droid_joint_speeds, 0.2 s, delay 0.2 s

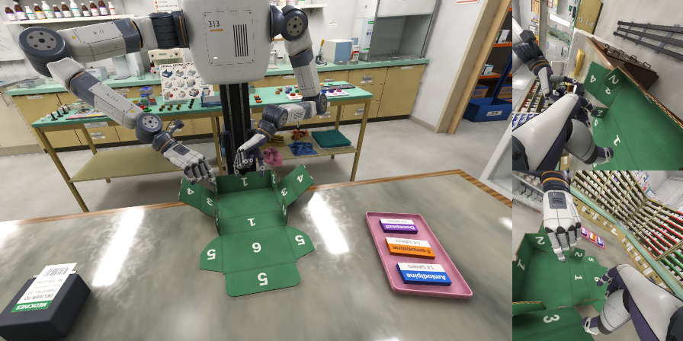R joints 84 56 -132 118 -9 -11 80, 412 -137 151, 8 18 -98, 51 84 20, 44, tips 15 6 124, 15 86 126, 7 43 74, -10 40 66, -22 40 59. L joints -10 23 -38 124 -159 53 124, 353 19 123, 53 -2 -85, -3 100 -5, 45, tips 15 -5 124, 16 -87 125, 6 -43 75, -10 -40 66, -21 -39 60. Torso joints 861. Base. Camera 1041 -15 569, -84 7 -53, 12 99 -5

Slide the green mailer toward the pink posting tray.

[0.08, -0.53, -0.13, -0.38, 0.05, -0.04, -0.18, 0.63, 0.000, 0.010, 0.000, 0.000, -0.027, 0.000, 0.000, 0.000, 0.000, 0.000, 0.006, 0.004, 0.000, 0.000, 0.000, 0.00, 0.00, 0.00, 0.00, 0.00, 0.00, 0.00, 0.70, 0.000, -0.026, 0.000, 0.000, 0.023, 0.001, 0.000, 0.000, 0.000, 0.000, 0.000, 0.000, 0.000, 0.000, 0.000, 0.000, 0.000, 0.000, 0.00]
